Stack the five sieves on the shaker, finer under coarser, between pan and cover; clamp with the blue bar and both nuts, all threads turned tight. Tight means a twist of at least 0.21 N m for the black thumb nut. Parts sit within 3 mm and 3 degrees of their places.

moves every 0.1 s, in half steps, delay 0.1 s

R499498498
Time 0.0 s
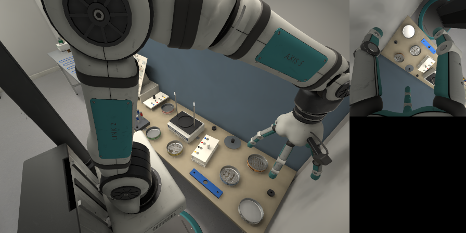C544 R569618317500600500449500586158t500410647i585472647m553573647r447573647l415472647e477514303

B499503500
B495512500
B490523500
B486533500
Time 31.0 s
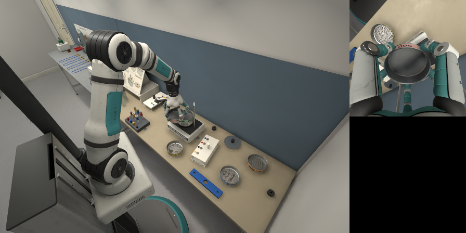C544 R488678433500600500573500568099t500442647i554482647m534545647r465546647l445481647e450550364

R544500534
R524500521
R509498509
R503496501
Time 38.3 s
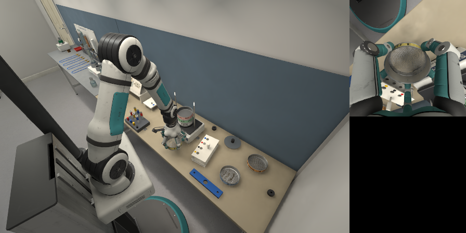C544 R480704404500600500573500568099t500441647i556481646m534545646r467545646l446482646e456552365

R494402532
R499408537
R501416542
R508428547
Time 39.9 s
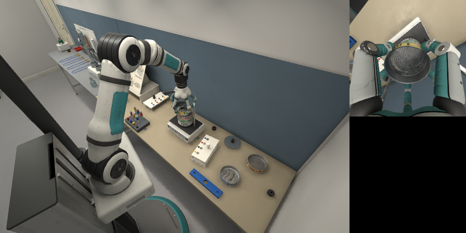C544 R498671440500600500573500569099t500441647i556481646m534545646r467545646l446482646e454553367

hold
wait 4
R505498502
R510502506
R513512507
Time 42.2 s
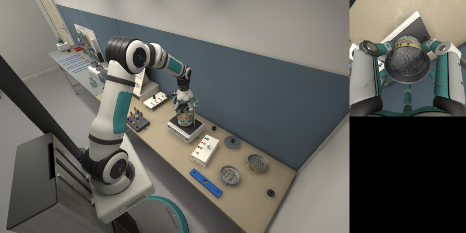C544 R501678443500600500573500569102t500439647i557481646m535547646r466547646l444481646e457557371

R498478496t500494500i507498500m505507500r494507500l493498500
R490466489t500491500i509497500m506509500r493510500l490497500
R479458477t500490500i510497500m506510500r493510500l489497500
R459462460t500491500i508497500m505508500r494508500l490497500
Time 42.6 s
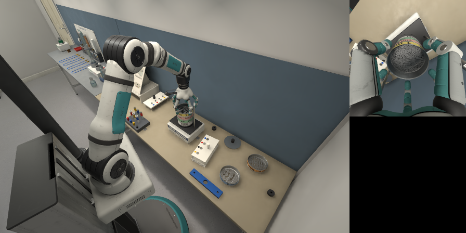C544 R500673442500600500573500569115t500433647i563479647m539552647r462552647l439479647e456555369

R444476443t500495500r496505500
R445488436i503499500m502503500
R458494436l499500500
R479498432
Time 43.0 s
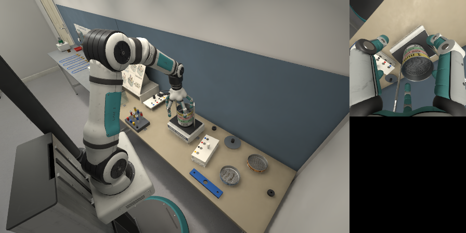C544 R490668432500600500573500569133t500425647i570477647m544560647r456560647l429477647e449547359

R496502426
R515504418
R530504413
R546508409
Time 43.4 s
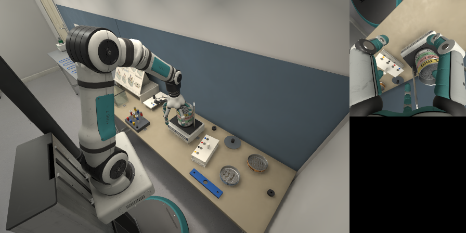C544 R489669417500600500573500569134t500425647i571477647m544560647r456560647l429477647e445542349

R555512409
R563516412
R567522416
R572526421
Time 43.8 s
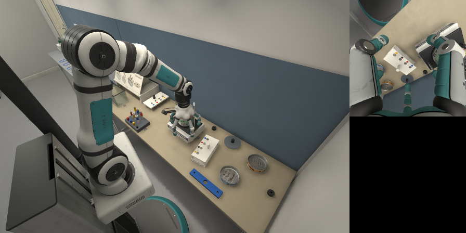C544 R500671398500600501573500569134t500425647i571477647m544560647r456560647l429477647e447541343

R575530426
R576534430
R578538433
R577540436
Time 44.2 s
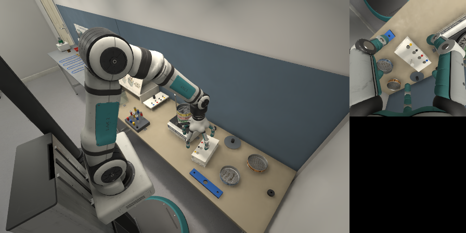C544 R518679380499600500573500569134t500425647i571477647m544560647r456560647l429477647e460544342

R575544437
R574548438
R572552439
R571556441
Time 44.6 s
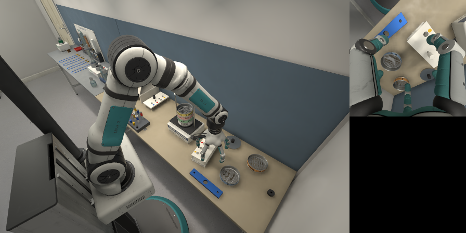C544 R533688369499600500573500569134t500425647i571477647m544560647r456560647l429477647e470549341

R568558445
R560560451
R550558461
R530544476
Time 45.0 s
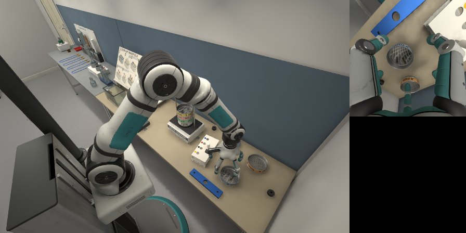C544 R547701357499600500573500569134t500425647i571477647m544560647r456560647l429477647e485559339

R512526487
R503512496
R500504500
R499502498
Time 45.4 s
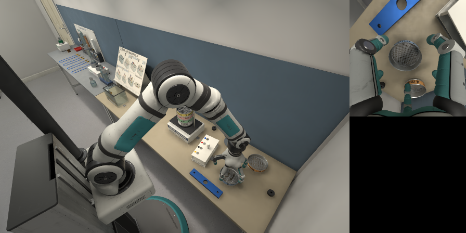C544 R552708354500600500573500569134t500425647i571477647m544560647r456560647l429477647e491565339

R499500498
hold
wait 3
R497498499
hold
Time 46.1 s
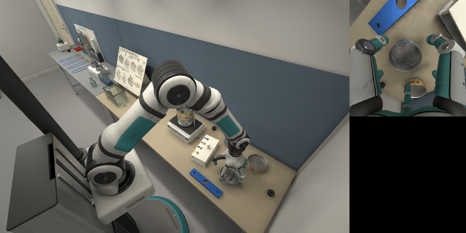C544 R552708354500600500573500569134t500425647i571477647m544560647r456560647l429477647e491565339

R498498501
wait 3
R499514494t500504500i497501500m498497500r502498500l503501500
R502532490t500508500i494502500m496495500r504495500l506502500
R503546489t500511500i491503500m494492500r506492500l509503500
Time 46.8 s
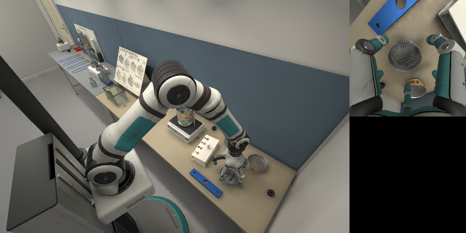C544 R552709354500600500573500569133t500426647i571477647m544560647r456560647l429477647e492565339

R504550491t500509500i490504500m493491500r507491500l511504500
R501542493t500506500i489504500m493490500r507491500l511504500
R501530497t500504500i489504500m493490500r507491500l511504500
R499516498t500504500i495501500m497496500r503496500l505502500
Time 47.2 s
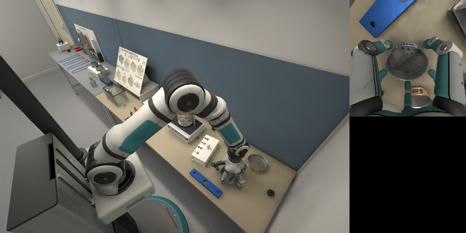C544 R553720352500600500573500568107t500438647i558481647m535549647r464550647l442481647e498573339

R497506499t500506500i495501500m500501500r499501500l499500500
Rt500507500i501500500m501501500l499500500
Rt500499500i492503499m495493499r505493499l508503499
Rt500503500i485505498m490486498r512484498l518505498
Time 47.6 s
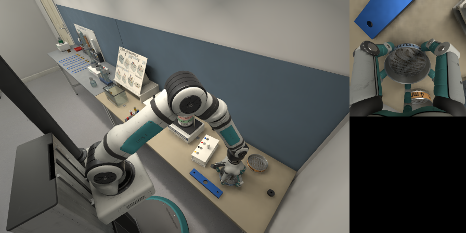C544 R553722352500600500573500568103t500442647i555482647m535548647r464549647l442482647e498574339

Rt500507499i480506497m486481496r516479496l522507497
R499496498t500510499i481507497m487484497r514482496l520508497
R499484498i481508497m487486497r513484497
R497468499r512484497
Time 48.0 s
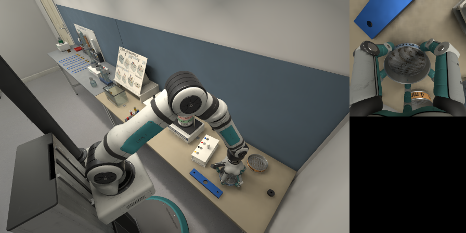C544 R553722352500600500573500569099t500441647i554481646m534544646r467546647l445481646e498574339

R488448506m486486497
R477430516
R462420531l519509497
R446420543
